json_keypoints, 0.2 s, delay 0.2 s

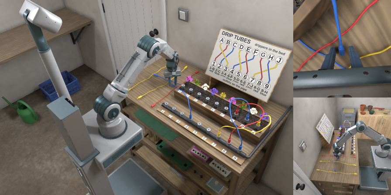R 628 61 27, -2 -4 -100, -82 58 0, 30. Base. Camera -359 -851 1149, 46 57 -68, 72 -69 -9
{"arm": {"points": [631.1, 64.8, 147.0, 648.9, 46.0, 27.1, 607.8, 75.2, 27.1]}, "base": [0.0, 0.0, 0.000]}

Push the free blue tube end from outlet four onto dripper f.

{"arm": {"points": [630.9, 64.3, 145.8, 636.4, 54.2, 25.9, 619.8, 66.0, 25.9]}}
